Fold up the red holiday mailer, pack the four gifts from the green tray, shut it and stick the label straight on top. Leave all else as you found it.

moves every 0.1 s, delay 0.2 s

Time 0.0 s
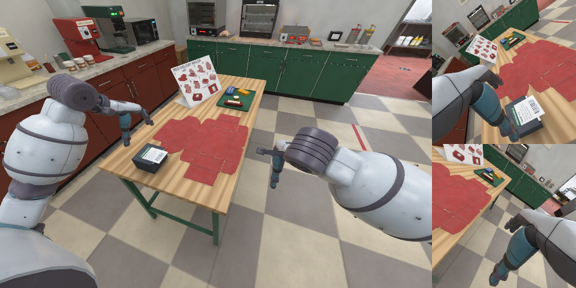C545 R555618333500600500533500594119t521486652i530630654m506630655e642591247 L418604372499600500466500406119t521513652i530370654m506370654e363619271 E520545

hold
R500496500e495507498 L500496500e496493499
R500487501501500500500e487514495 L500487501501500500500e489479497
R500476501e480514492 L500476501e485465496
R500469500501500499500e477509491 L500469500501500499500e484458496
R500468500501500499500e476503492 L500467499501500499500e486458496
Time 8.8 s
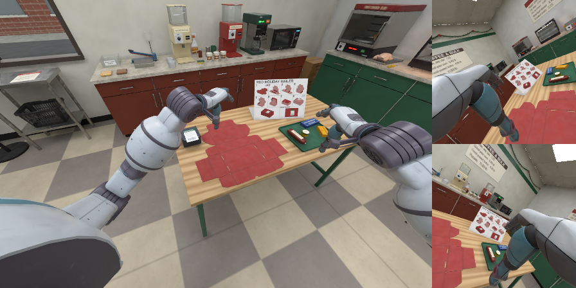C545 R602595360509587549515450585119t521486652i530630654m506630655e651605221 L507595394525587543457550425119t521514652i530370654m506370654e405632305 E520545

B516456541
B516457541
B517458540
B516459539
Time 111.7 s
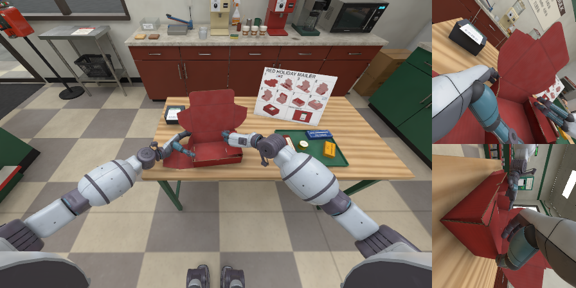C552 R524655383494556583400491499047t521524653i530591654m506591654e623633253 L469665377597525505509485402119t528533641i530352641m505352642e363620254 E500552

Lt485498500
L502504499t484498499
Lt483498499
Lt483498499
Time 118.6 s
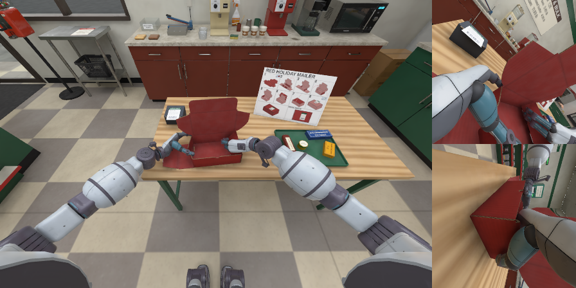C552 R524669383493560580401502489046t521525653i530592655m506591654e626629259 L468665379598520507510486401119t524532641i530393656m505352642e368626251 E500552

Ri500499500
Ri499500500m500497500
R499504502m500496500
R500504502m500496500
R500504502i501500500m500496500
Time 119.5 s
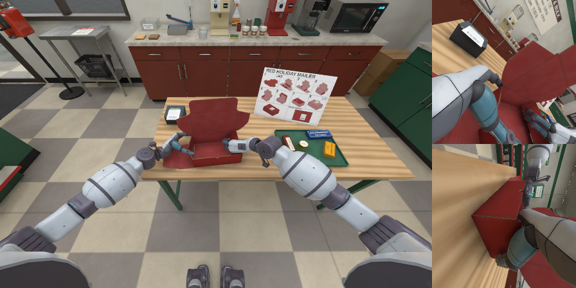C552 R525669383493560580401502490043t521525653i530593655m506584654e626629258 L468665379598520507510486401119t524532641i530393656m505352642e368626251 E500552

R503501502m500496500
R503501502i499500500m500496500
R503501502t500499500m500496500
R503501501t500508499i500495499m500498499
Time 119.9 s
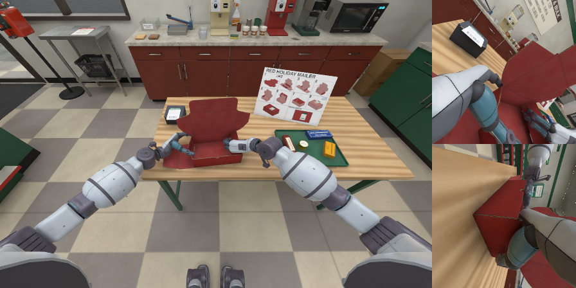C552 R526669383493559581400502490041t522525653i530593655m506580654e627629257 L468664379598520507510486401119t524532641i530393656m505352642e368626251 E500552

R504501501t501522495i500486497m501494497
R504501502t503535490i500478495m501490495
R503501502t503531490i500479495m501490496
R501501501t503524492m500489497
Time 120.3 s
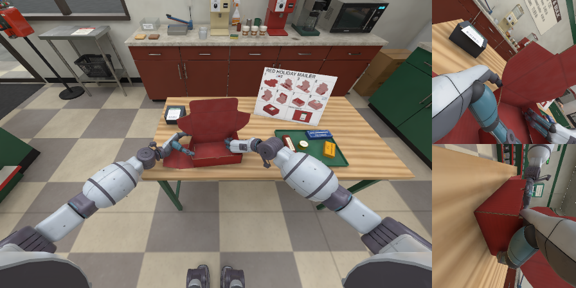C552 R527669383494558581400502491022t522538651i529585653m506577653e627628257 L468664379598520506509486401119t524532641i530393656m505352642e368626251 E500552

R500501500t502517495i500489498m500490498
R500501500t502515496i500490498
Rm500492497
R501501501t502519494i500488497m500489496
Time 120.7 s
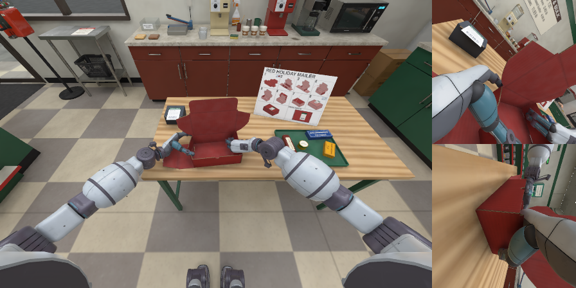C552 R528669383494558581400502490018t522540651i530582653m506575654e628628257 L468664379598520506509486401119t524532641i530393656m505352642e368626251 E500552

hold
hold
Rt503523493i500485496m501488496
Rt503526491i500483495m501487495
Rt504529489i500481494m501486494
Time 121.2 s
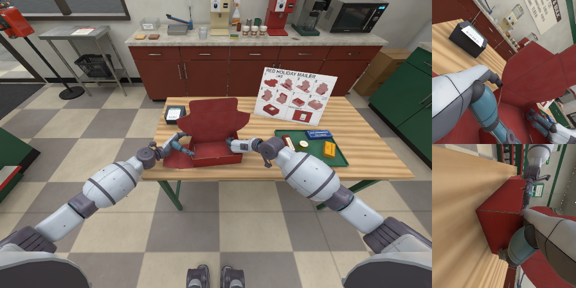C552 R528669383493558581400502490017t522540651i530581653m505574654e628628257 L468665379598520506509486401119t524532641i530393656m505352642e368626251 E500552

hold
R500503502499501500500t504530488i499480493m501484493
R500505501
R500508501
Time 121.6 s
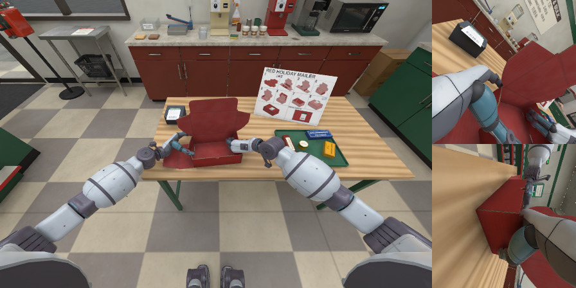C552 R528669383494558581400502490015t522542651i530580653m505574654e628628257 L468665379598520506509486401119t524532641i530393656m505352642e368626251 E500552

R500510502
R500512502i500483494e495505498
R499515502
R499517502
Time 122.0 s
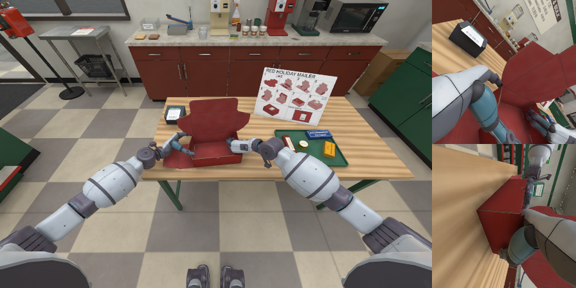C552 R528670384494558581400502491012t520543651i529577653m505572654e627628257 L468665380598520506509486401119t524532641i530393656m505352642e368626252 E500552

R498519501t506528489i500485495m502488496
R498521501
R498522501
R499522502
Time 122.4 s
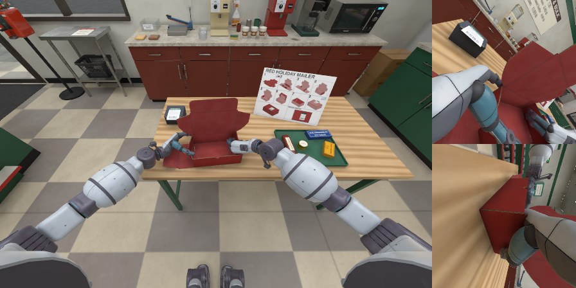C552 R528672384495558581400502492007t517543650i529571651m506570653e626630257 L468665380598520506509486401119t524532641i530392656m505352642e368627252 E500552

R499520502501499500500
Ri500493497m500492496
R498518502
hold
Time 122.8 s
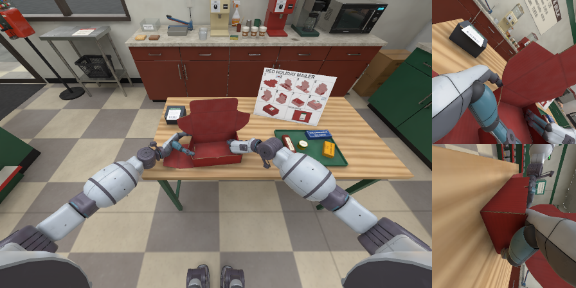C552 R529673384497562579400503494003t514544650i529567650m506568653e625630258 L468665380598520506509486401119t524532641i531392656m505352642e368627253 E500552

Rt510526491i500495498
R498519502t509522493i500498499m501494497
R498521502t509519494i500500499m501495498
R498524502t509516495i500501500m501496498
R498526502t509515496i500501501
R498527502t508514496i500502501m500496499
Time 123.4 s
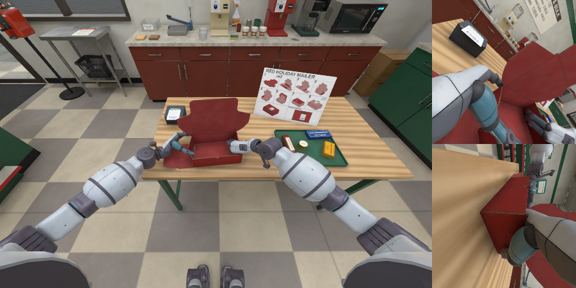C552 R529674384497563578400503494004t515543651i529568650m506568653e625630258 L468665380598520506509486401119t524532641i530392656m505352642e368626253 E500552

R498527502m500497499
Rt506513496
Rt506516496i500498500m500494498
hold
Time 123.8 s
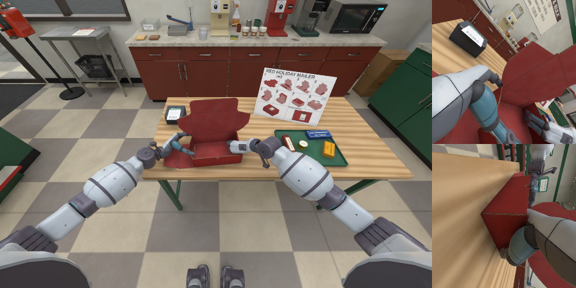C552 R529675384499565576400504496006t517543651i529570651m506568653e624631259 L468665380598520506509486401119t524532641i530392656m505352642e369627253 E500552

R499525502
Ri500499500
R499526502t506515496
R499528502i501500500
R499530502t505514496
Ri500501501m500495499
R500530502
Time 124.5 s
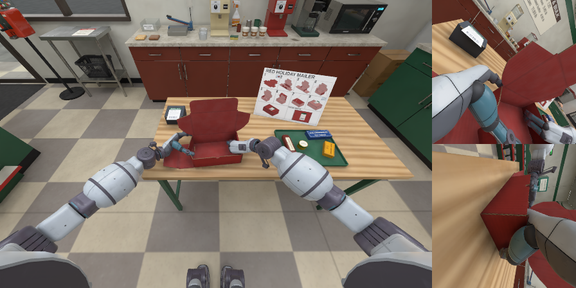C552 R528675384499565576400503496005t518542652i530569651m506567653e624631259 L468665380598520506509487401119t524532641i530391656m505352642e369627253 E500552

hold
Rt505514496
hold
R500532502
R500534501
R500535501
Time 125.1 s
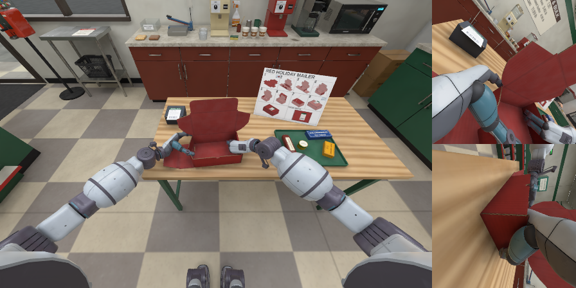C552 R528675385499564577400503496005t519542652i529569652m506568654e624632259 L468665380598520506509487401119t524532641i530391656m505352642e369627253 E500552

hold
hold
hold
R500533498t503522493i500495498m501492496
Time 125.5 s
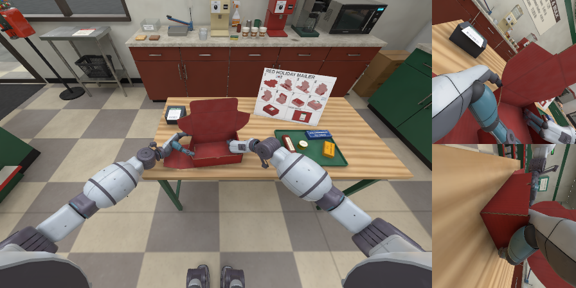C552 R529675386500563578400504496006t522543652i529569652m506568654e623632259 L468664380598520506509487401119t524532641i530392656m505352642e369627253 E500552

R500530498t504531487i500489495m501488494
R500527498t504532487i500488495
R500523498t504533486i500488495m501486494
R499518499
R499514499
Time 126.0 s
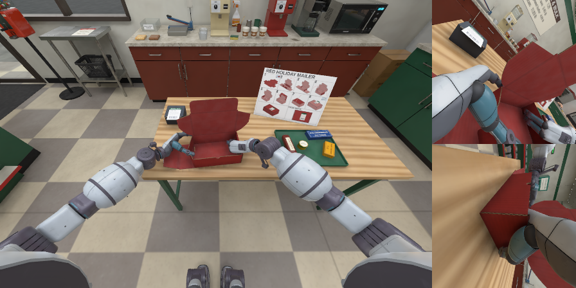C552 R529675385500564577400504497004t520544652i529568651m506568655e623632258 L469664380598520507509487401119t524532641i530393656m505352642e369627252 E500552

R499510499m500486493
R499507499
R499503499
R499500499
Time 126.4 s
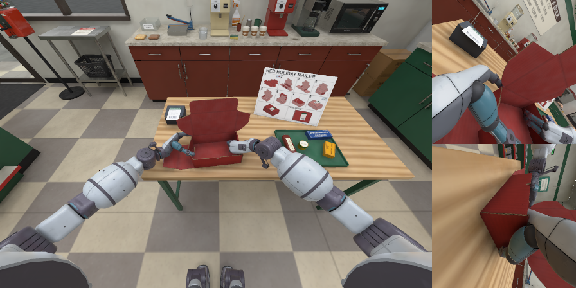C552 R529674384500564577400505496004t521544652i529568651m507568655e624631257 L468664379598520507509487401119t524532641i530394656m505352642e369626251 E500552

R499496499
R499494499 Li500490499
R499493500 Li499487498
R499495500 Li499487498
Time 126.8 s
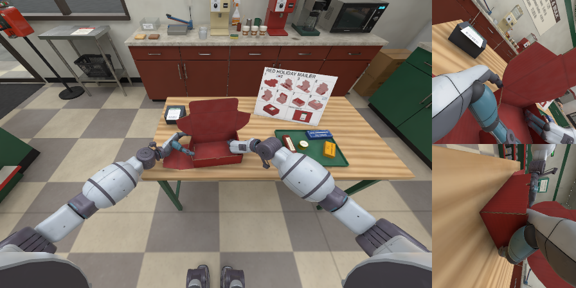C552 R528672383499562579400504495003t521544652i529568651m507568655e625631257 L469664379598520506509487401119t524532641i530395656m505352642e368627251 E500552

Li500496499
Li500502500
Li500504501
R500502499 Li500504501
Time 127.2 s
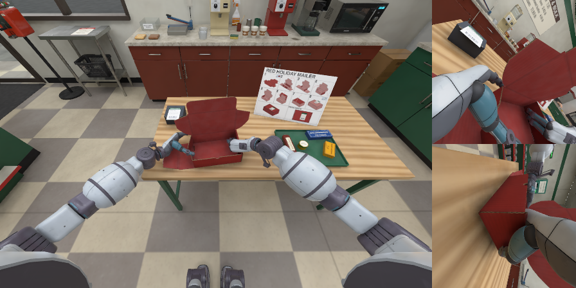C552 R528670384498561579400504494003t521544652i529568651m507568655e626630257 L469664379598520506509487401119t524532641i530385654m505352642e368627251 E500552

hold
R500501501500500500500 L500501501500500500500
hold
hold
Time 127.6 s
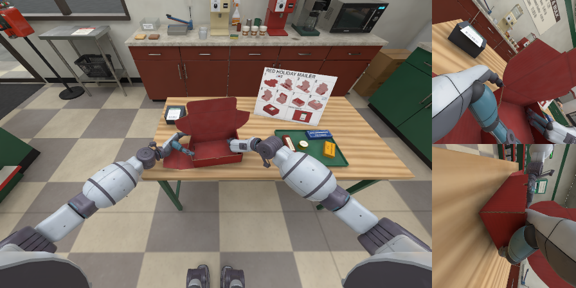C552 R528670384499561579400505495003t521544652i529568651m507569655e625630257 L468664379598520506509485402119t522532641i530388655m505352642e367625252 E500552

hold
hold
R500505499
R499508499502498502500
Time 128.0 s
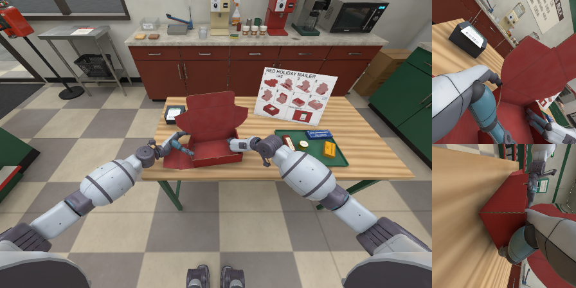C552 R528670384499562579400505495003t521544652i529568651m507569655e625630257 L468663379598520506509484402119t516531641i530388655m505352642e366624253 E500552

R499511498
R499512498502498503500
R498513497503498503500
R498512497503497502500
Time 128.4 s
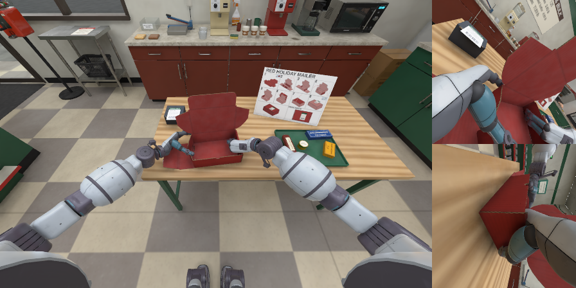C552 R528673384497561579400504493003t521544652i529568651m507568655e626629257 L468663379598520506509484402119t517531641i530388655m505352642e366624252 E500552

R498515496504497502500
R498517496505497503500
Li501501499
R498515495
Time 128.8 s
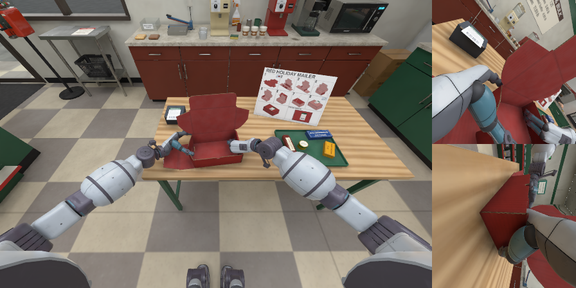C552 R529674384497563578400503494003t521544652i529567651m507568655e626629258 L468663380598520506509484402119t517531641i530388655m505352642e367624253 E500552

Li501502499
R498513495 Li500503500
hold
R498514495t504528489i500491496m500488494
R498516495t504525490i500494497
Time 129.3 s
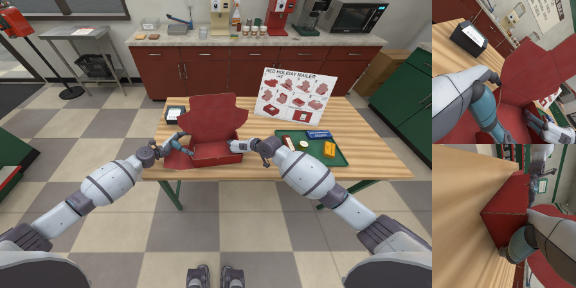C552 R529675384497565576400503494003t520544652i529567651m506568655e626629259 L468664379598520506509484402119t517531641i530388654m505352642e366624253 E500552

R498518495t504522492i500495498m500490495
R498521495t504521493i500496499
R498523495t504519494i500497499m501491496
R499525495i500498499
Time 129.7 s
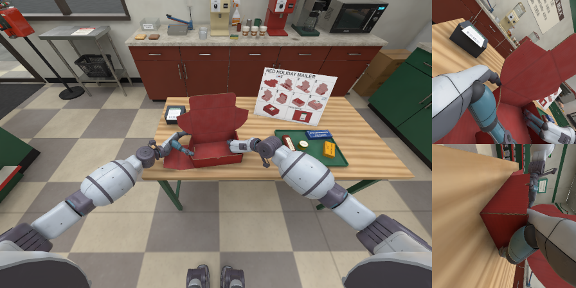C552 R528675385497565576400502494004t520543652i529568651m506568655e626629259 L468664380598520506509484402119t517531641i530388654m505352642e367624253 E500552

R499526495t504518494
hold
hold
R499528495t503516495i500499500m500492496
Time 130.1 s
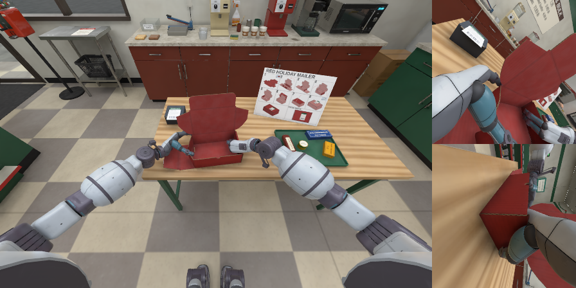C552 R528675385497564577400501495005t520543652i529568651m506568655e625630260 L468663380598520506509484402119t517531641i530388654m505352642e367624253 E500552

R499530495
R499531495t503515495i501500500
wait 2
Ri499500500
hold
R500533494
R500535494
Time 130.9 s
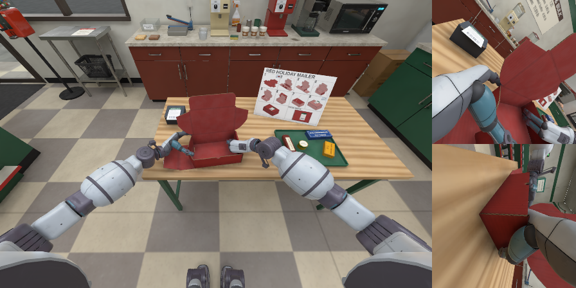C552 R528675385497564577400501495005t520543652i529569652m506568655e625630260 L468663380598520506509485402119t516531641i530388654m505352642e367624253 E500552

R500536494
hold
hold
R500534493507494501500t501511497m500494498
R500530494t500504499m500498499
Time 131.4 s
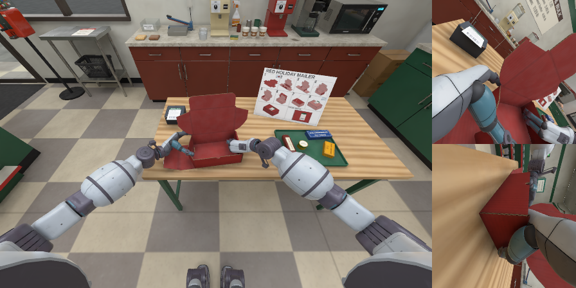C552 R528674386497562578400502495005t522543652i529569652m506568655e625630260 L468663380598520506509485402119t516531641i530387654m505352642e367624254 E500552

R501526494t499500500i500501500m500501500
R501522494506494502500t499499500
R501517495t500499500i500501500m500501500
R502511496t501499500i500501500
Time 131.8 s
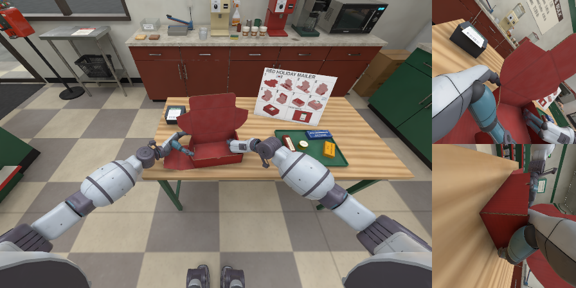C552 R528674385497564577400502494008t521541653i529570652m506570656e626629260 L468663379598520506509485402119t516531641i530388654m505352642e367624253 E500552

R502506497509494503500i500501500m500501499e512492493
R501502498i500501500
R501500499509494503500t500500499 Li499499501
R500499500i500499500
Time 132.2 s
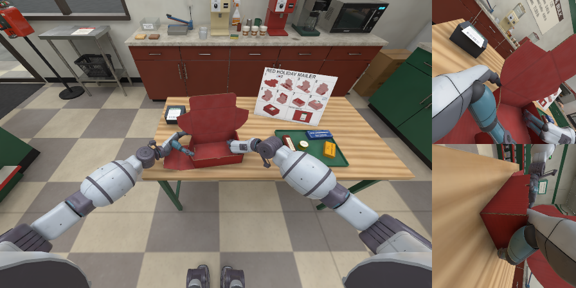C552 R529674384496563577400503492011t522540653i529571652m506571655e627628259 L468663379598520506509484402119t516531641i530389654m505352642e367624252 E500552

R500499502i500498500 Li499500502
R499500504 Li500500501
R499501504t500501500i500497499 Li500501500
Ri500497499
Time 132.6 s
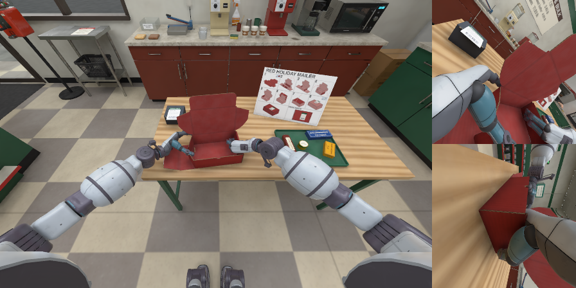C552 R528672385493559581401502489011t522539652i529571652m506571655e629626259 L468663379598520506509485402119t515531641i529388656m505352642e366624252 E500552

Ri500497499
R500500500500500500500t500502500i500497499 L500500500500500500500
Ri500497499
Ri500497499 L500501501i501500499
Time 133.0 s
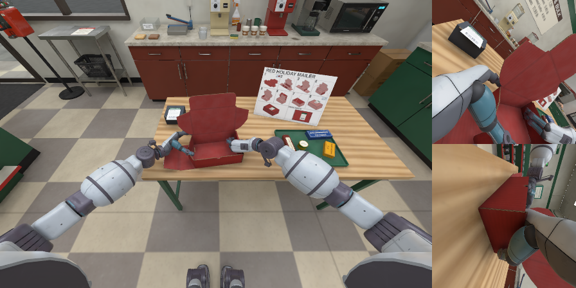C552 R528671385492558581401502489011t522539652i529570652m506571655e629626260 L468663379598520506510484402119t513531641i529388655m505352642e366623253 E500552

R500504500
hold
hold
Rt499499501i501507503m500498500
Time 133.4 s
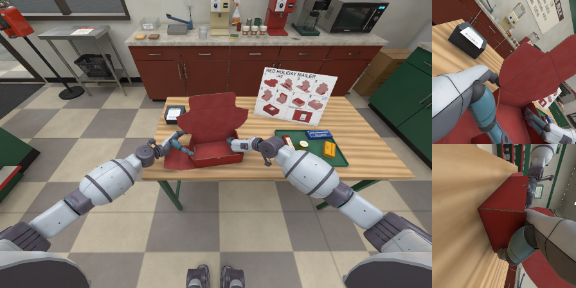C552 R528671385492558581401502489010t522540653i529569652m506571655e629626260 L468662380598521506509484402119t510530641i530389654m505352642e365623253 E500552

R500503500500499500500i501508503m500495500
Rm500495500
R501504500499498500500t500504499i500501500m500499499
R501504501t501509498i500496499m501498498
